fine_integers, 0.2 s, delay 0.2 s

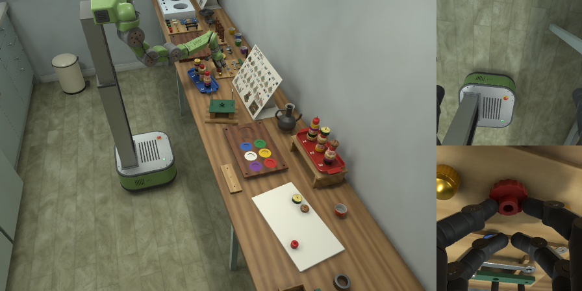R 656 46 891, 30 7 -95, -24 97 0, 21, tips 18 -17 147, 18 19 147, -18 9 145, -18 -9 145. L 96 750 1008, 0 0 -100, 100 10 0, 126, tips 18 74 147, 18 -74 147, -18 -74 147, -18 74 147. Base. Camera 70 -1900 2141, 20 68 -71, 96 -28 0
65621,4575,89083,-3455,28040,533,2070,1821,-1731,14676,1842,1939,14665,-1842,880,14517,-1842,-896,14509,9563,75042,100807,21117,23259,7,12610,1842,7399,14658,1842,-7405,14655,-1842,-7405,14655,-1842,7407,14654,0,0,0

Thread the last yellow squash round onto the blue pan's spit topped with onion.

65631,4532,89018,-3455,28037,525,3272,1821,-2486,14644,1842,2470,14638,-1842,2472,14630,-1842,-2487,14623,9575,75045,100811,21117,23261,15,12610,1842,7401,14657,1842,-7409,14653,-1842,-7409,14653,-1842,7409,14653,-10,-16,-2
